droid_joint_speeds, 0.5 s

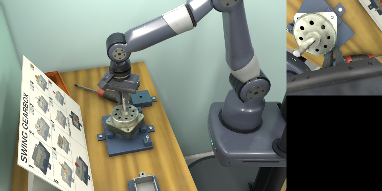R joints -9 28 84 0 69 -64, 499 67 84, -1 0 -100, 96 -30 -1, 9. Torso joints 419. Base. Camera 417 885 791, 1 -77 -63, -100 0 -1

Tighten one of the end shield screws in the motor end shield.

[0.00, 0.01, -0.01, -0.01, 0.00, -0.85, 0.78, 0.000, 0.000, 0.000, 0.000]
